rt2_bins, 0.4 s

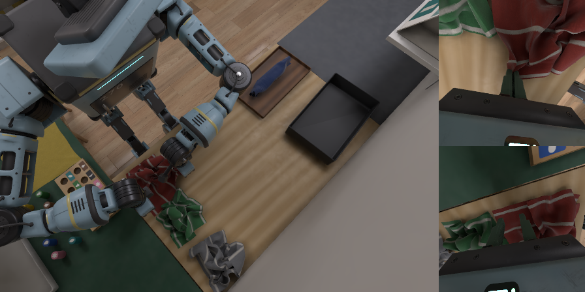R 425 -223 53, 0 0 -100, -100 8 0, 32. L 415 -40 35, -1 -1 -100, -100 4 1, 2. Base. Camera 690 -111 1004, -23 23 -94, 70 71 0

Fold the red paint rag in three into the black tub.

0 142 131 121 127 128 142 180 128 128 128 128 128 128 255 128 128 128
